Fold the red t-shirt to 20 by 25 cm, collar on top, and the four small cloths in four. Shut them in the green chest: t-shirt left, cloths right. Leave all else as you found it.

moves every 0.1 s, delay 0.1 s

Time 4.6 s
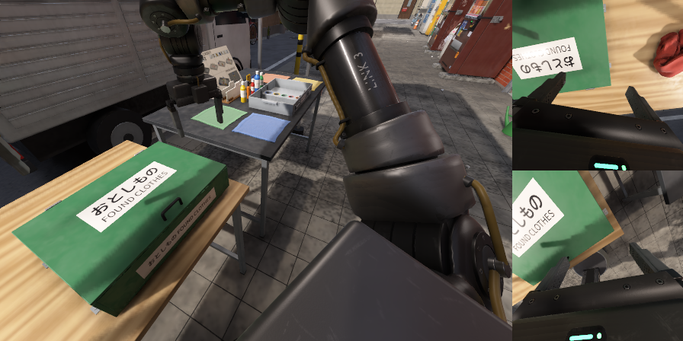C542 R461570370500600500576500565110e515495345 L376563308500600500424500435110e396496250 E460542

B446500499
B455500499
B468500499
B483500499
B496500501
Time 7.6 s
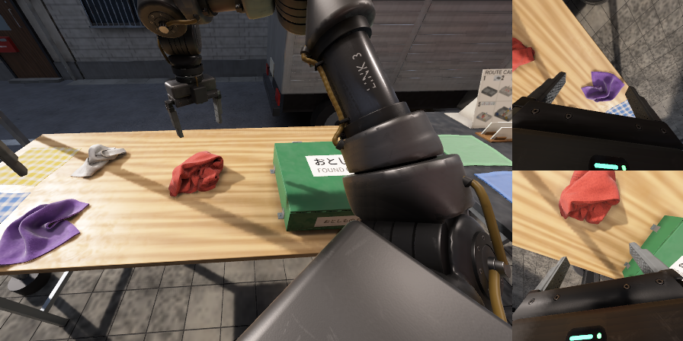C542 R460570370500600499576500565110e521495341 L376564307500600500424500435110e400496249 E460542

B512501584
B511501580
B510501577
B510501573
L501499500 B510501570
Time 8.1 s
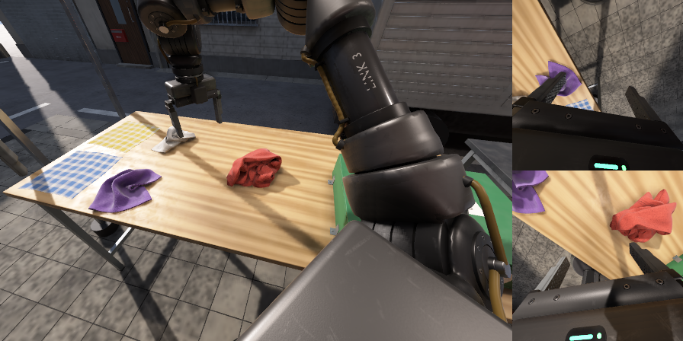C542 R460570370500600500576500565110e521495341 L376564307500600500424500435110e400496249 E460542

B509501566
B508501562
R501500500 L501500500 B508501557
B507501551
B506501546
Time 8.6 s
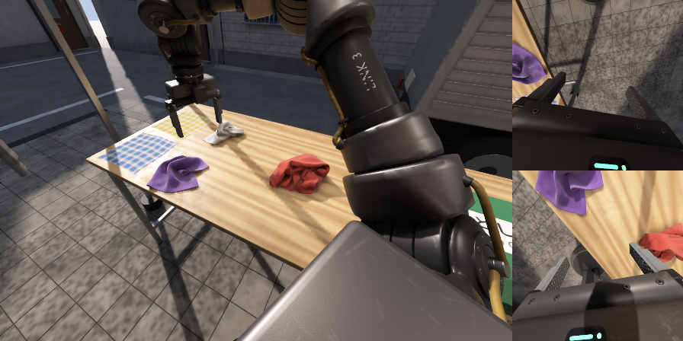C542 R460570370500600500576500565110e520495342 L376564307500600500424500435110e399496248 E460542

R502500501 B505501540
L501499500 B505501534
B504501528
L501499501 B503501522
L501500501 B502501515
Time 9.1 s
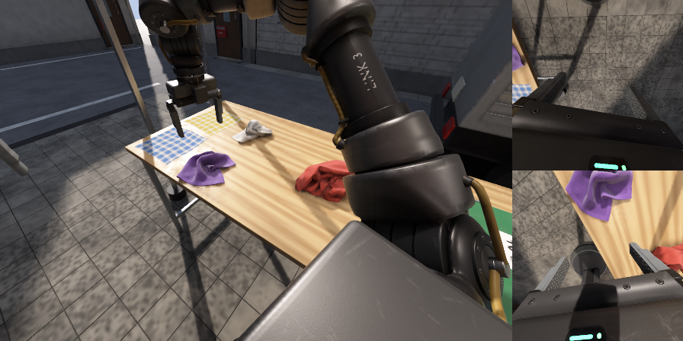C542 R461570370500600500576500565110e519495342 L376564307500600500424500435110e399496247 E460542

R502499500 L502500501 B501501509
hold
hold
hold
hold
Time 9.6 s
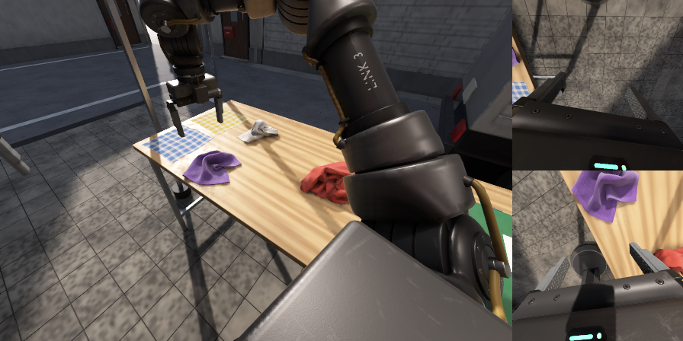C542 R461570370500600500576500565110e518495342 L376564308500600500424500435110e399496247 E460542

B500500500
B506500500
B518500500
B533500498
B546499494
B556499493
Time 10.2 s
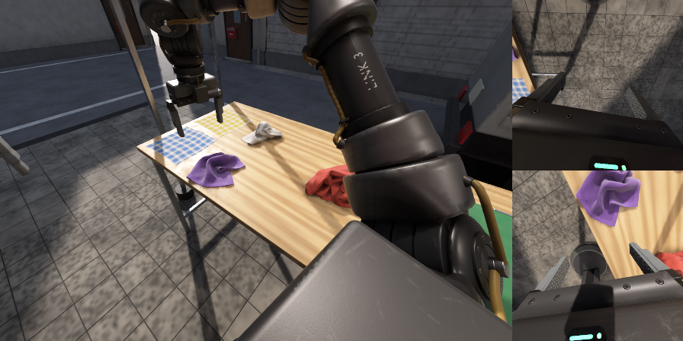C542 R460569370500600500576500565110e517495344 L376563308500600501424500435110e398496248 E460542

B561499496
B561499497
B557499498
B547499499
B535499500
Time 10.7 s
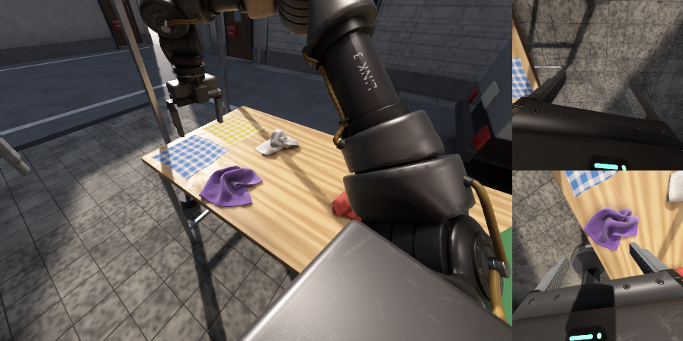C542 R461570370500600499576500565110e518495342 L377564307500600500424500435110e399496247 E460542

B520499499
B507499499
B501499495
B500499488
B501499479
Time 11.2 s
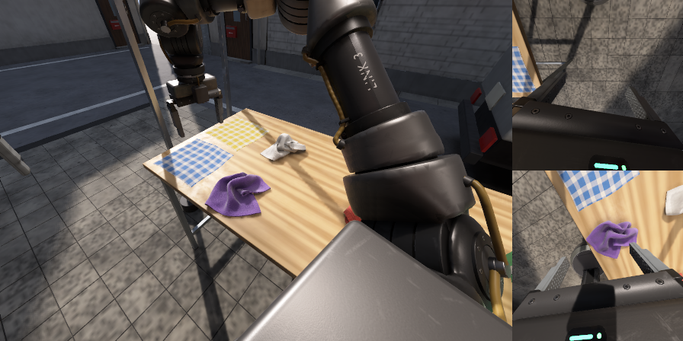C542 R461570370500600500576500565110e518495342 L376564308500600500424500435110e399496247 E460542

R500502503 L500502503 B502499471
L501501503 B503499462
B504499455
R502499499 B504499447
L501499500 B504499441
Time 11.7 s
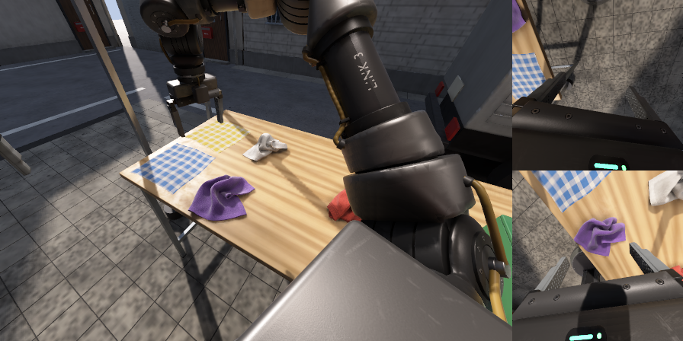C542 R461570370500600500576500565110e518495342 L377564308500600500424500435110e399496247 E460542

R501500501 B504499436
L501500501 B505499430
B506499425
B506499422
R501500500 B505499419
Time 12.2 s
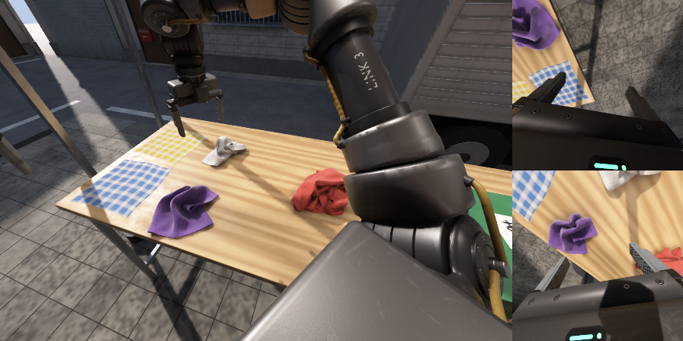C542 R461570370500600500576500565110e518495342 L377564308500600500424500435110e399496248 E460542

B505499417
B506499415
B506498412
B506498413
R501500500 B506498414
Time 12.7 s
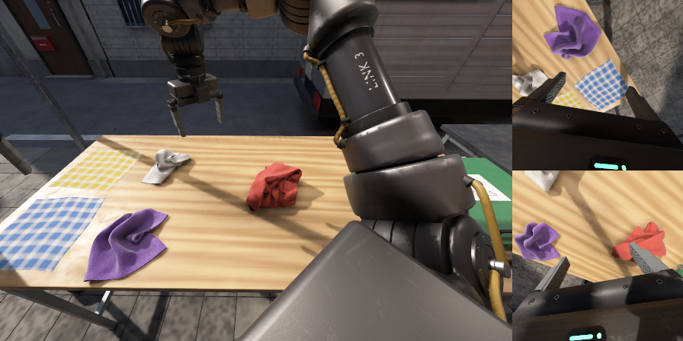C542 R461570370500600500576500565110e519495343 L377564308500600500424500435110e399496248 E460542

B506498417
B505498418
B505498422
B505498425
B505498430
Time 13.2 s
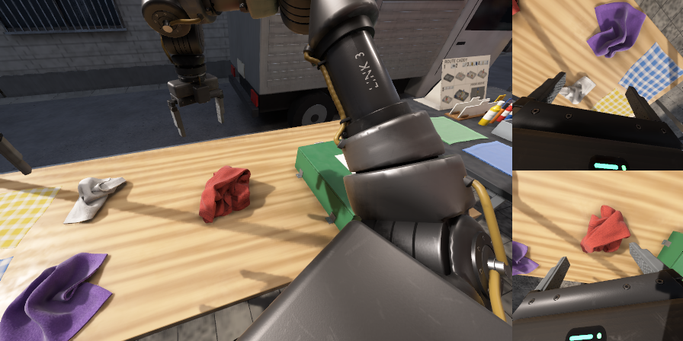C542 R462570370500600500576500565110e519495343 L377564308500600500424500435110e399496248 E460542

B504498436
R499499499 B503498442
B503498446
B503498453
B502498460
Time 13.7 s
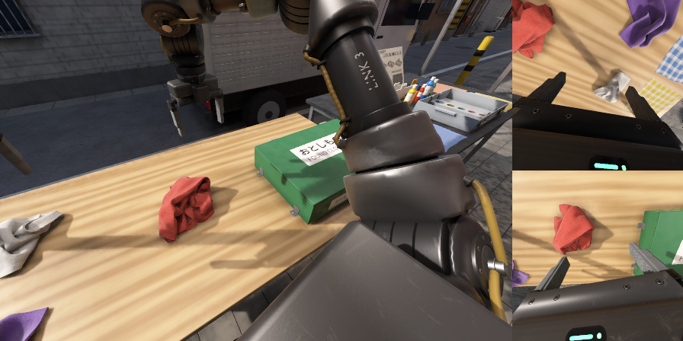C542 R461570370500600500576500565110e518495342 L377564308500600500424500435110e399496248 E460542

R499501500 L499500499 B501498468
B501498475
R499499498 B501498484
R498499499 L499500499 B500498493
hold
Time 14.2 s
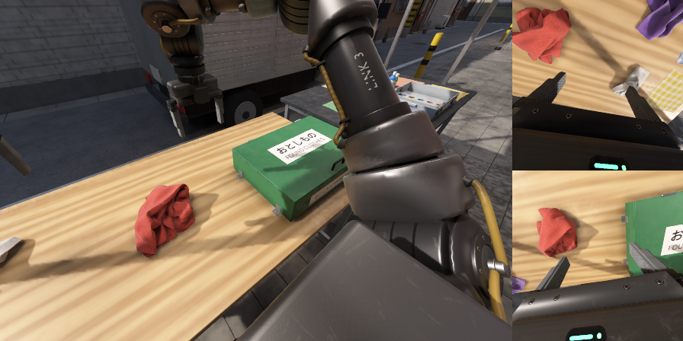C542 R461570370500600500576500565110e518495342 L377564308500600500424500435110e399496247 E460542

R499500499
hold
hold
hold
hold
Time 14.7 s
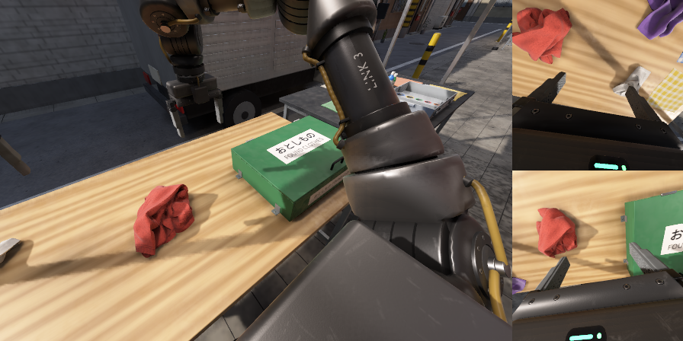C542 R461570370500600500576500565110e518495342 L377564308500600500424500435110e399496247 E460542

hold
B500500500 E501501
E514506
E541516
E575530
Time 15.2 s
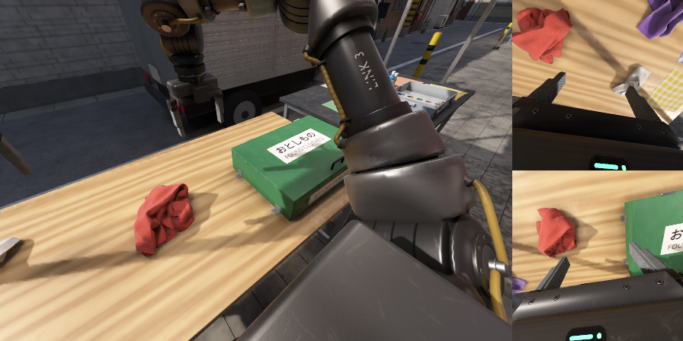C542 R462570371500600500577500564110e519495342 L377564309500600500423500436110e399496248 E461542

E604541
E618547
E614546
E592537
E557523
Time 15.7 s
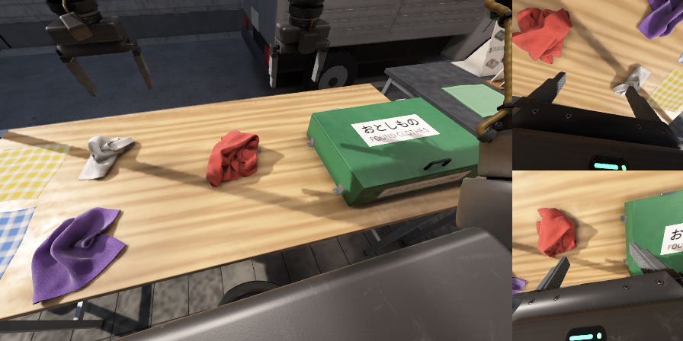C553 R533566374500600500598500521110e570491322 L429560359500600500402500480110e420492295 E489553

hold
hold
hold
hold
hold
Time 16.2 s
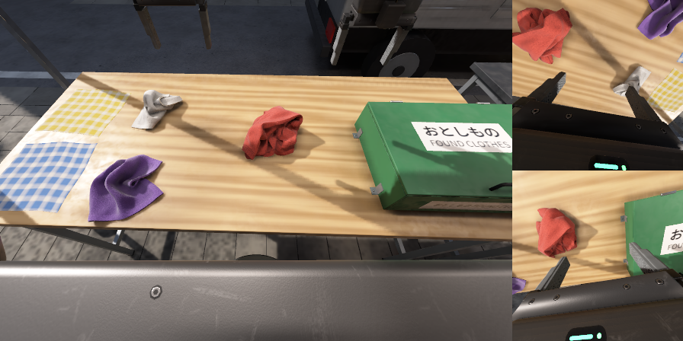C558 R561564365500600500600500501110e587490307 L456558372500600500400500499110e434491311 E500558

hold
L503505497501503500500
L507511493502506499500e483496496
L511518488503509498500e475497496
L514522485504512498496e472501498
L518526484505514497500e471506502
